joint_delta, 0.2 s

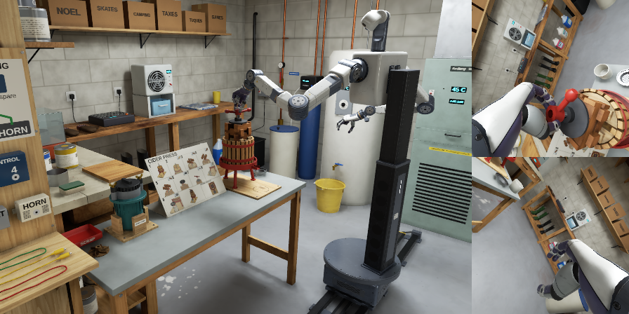R joints -32 43 -1 121 37 -26 -24, 400 -294 232, 41 -9 -91, 73 63 27, 60, tips 15 9 125, 24 84 126, 6 84 125, -10 40 66, -21 40 59. L joints 13 59 10 97 56 -75 -24, 535 550 446, 9 31 -95, -95 30 1, 28, tips 16 -25 124, 23 -68 125, 6 -68 125, -10 -43 56, -22 -42 51. Torso joints 889. Base. Camera -965 1800 781, 74 -60 -30, -63 -77 0

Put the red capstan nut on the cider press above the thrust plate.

R501500500500500500500499t500500500i500500500m500500500r500500500l500500500 L500510508468582508380485t501477493i499510497m499510496r500500500l501501500 B500500500
